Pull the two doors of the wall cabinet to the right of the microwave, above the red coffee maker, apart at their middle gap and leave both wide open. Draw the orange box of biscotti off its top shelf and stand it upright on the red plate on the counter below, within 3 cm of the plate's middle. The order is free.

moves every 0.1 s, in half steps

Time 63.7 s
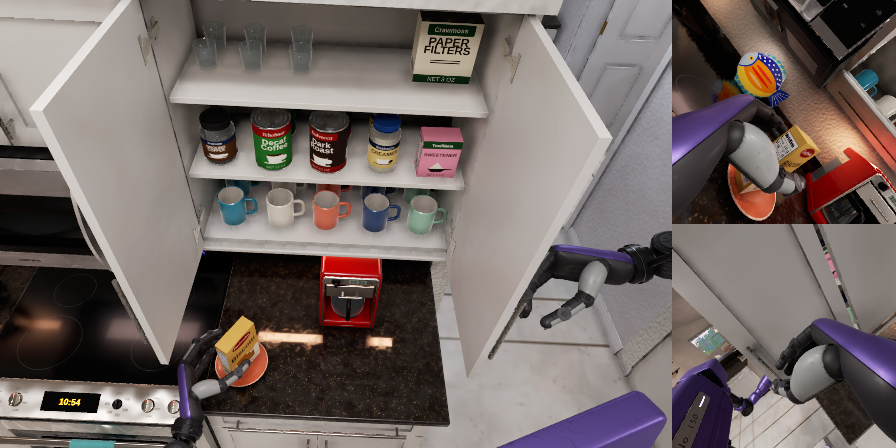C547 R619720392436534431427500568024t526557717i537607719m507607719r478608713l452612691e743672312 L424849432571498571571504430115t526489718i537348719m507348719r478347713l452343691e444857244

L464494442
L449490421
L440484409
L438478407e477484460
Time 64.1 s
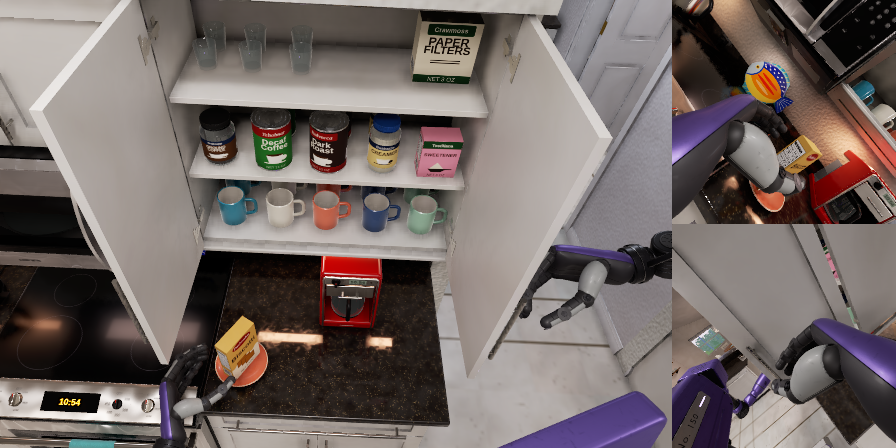C547 R619720392436534431427500568024t526557717i537607719m507607719r478608713l452612691e743672312 L414847415570499571571504430115t526489718i537348719m507348719r478347713l452343690e443854232

L445476420e475484469
L459478437
L477484460
L490492484
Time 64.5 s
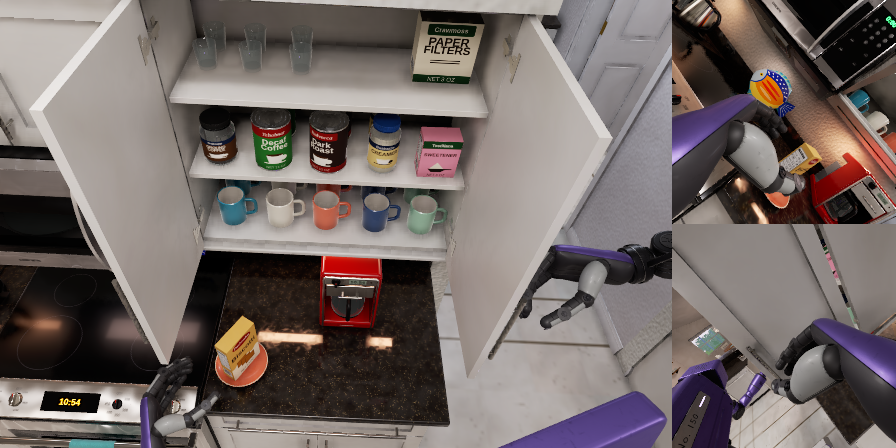C547 R619720392436534431427500568024t526557717i537607719m507607719r478608713l452612691e743672312 L406843404570499571571504430115t526489718i537348719m507348719r478347713l452343690e440850222

hold
hold
hold
L499500496
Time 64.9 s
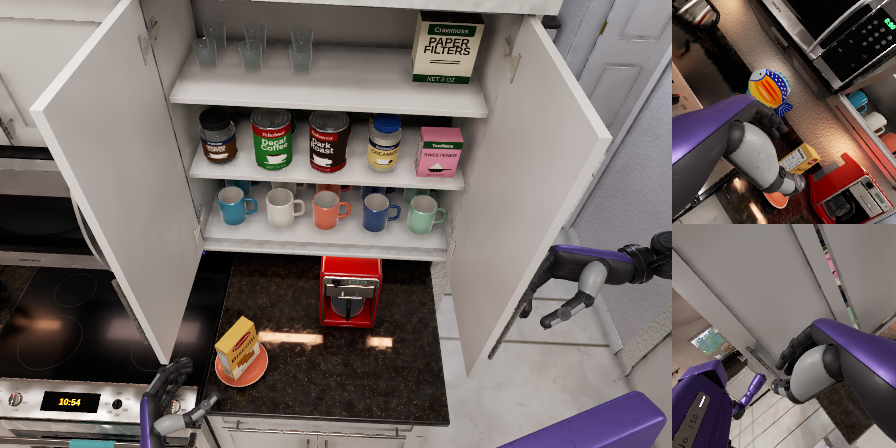C547 R619720392436534431427500568024t526557717i537607719m507607719r478608713l452612691e743672312 L406843404571498571571505429115t526489718i537348719m507348719r478347713l452343690e440850223

hold
L498502498
hold
L498500498
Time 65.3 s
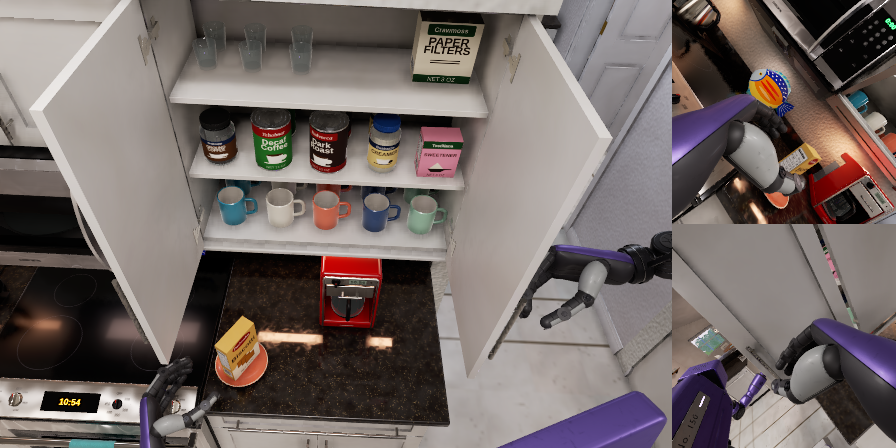C547 R619720392436534431427500568024t526557717i537607719m507607719r478608713l452612691e743672312 L406843404571498571571505429115t526489718i537348719m507348719r478347713l452343690e440851223

hold
hold
hold
hold
L500500498
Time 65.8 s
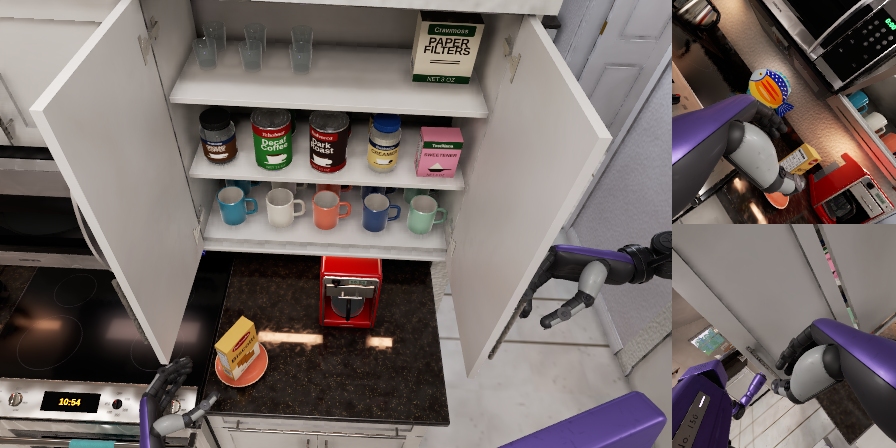C547 R619720392436534431427500568024t526557717i537607719m507607719r478608713l452612691e743672312 L406843404571498571571505429115t526489718i537348719m507348719r478347713l452343690e440851224

hold
hold
hold
hold
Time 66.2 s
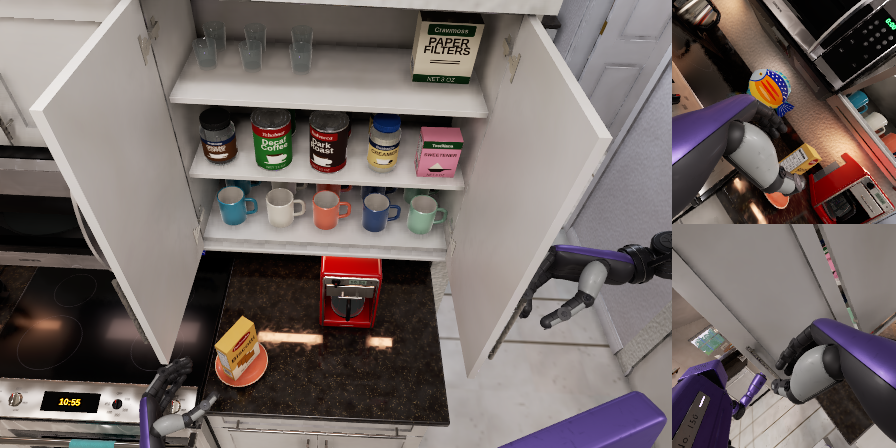C547 R619720392436534431427500568024t526557717i537607719m507607719r478608713l452612691e743672312 L406843404571498571571505429115t526489718i537348719m507348719r478347713l452343690e440851224

hold
hold
hold
hold
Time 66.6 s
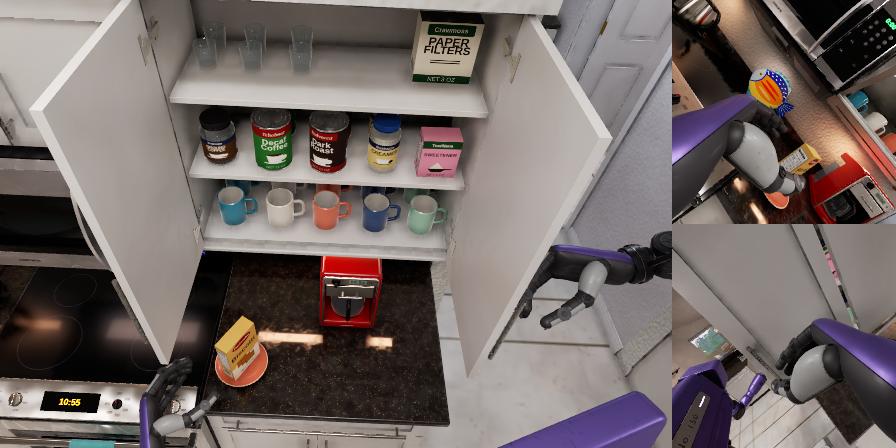C547 R619720392436534431427500568024t526557717i537607719m507607719r478608713l452612691e743672312 L406843404571498571571505429115t526489718i537348719m507348719r478347713l452343690e440851224

done
